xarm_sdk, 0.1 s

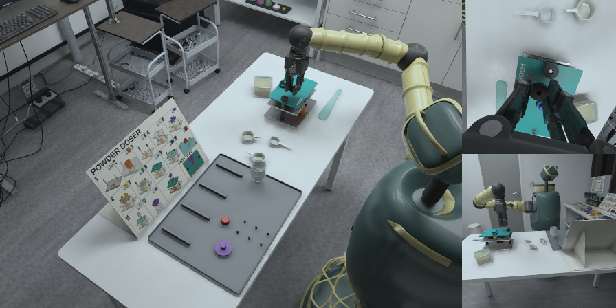R 647 -396 177, 1 1 -100, 100 -6 1, 25. Base. Camera 160 798 1185, 37 -55 -75, -84 -55 -1
arm.set_servo_cartesian([647.3, -395.9, 176.6, 179.7, -0.3, 86.7])
arm.set_gripper_position(191)
base.move(0.0, 0.0, 0.0)

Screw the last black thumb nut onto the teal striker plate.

arm.set_servo_cartesian([650.3, -428.2, 177.1, 179.5, 0.0, 95.2])
arm.set_gripper_position(134)
base.move(-0.2, 0.1, 0.0)
